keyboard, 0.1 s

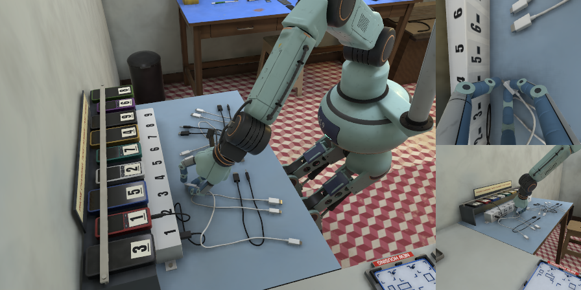R -69 651 581, -53 83 17, 79 56 -26, 14, tips 0 -23 146, 10 5 148, -10 5 148. Base. Camera 672, 0 66 75, 100 0 0

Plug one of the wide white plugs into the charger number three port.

> d7 f1 w6 q2 l2 x14
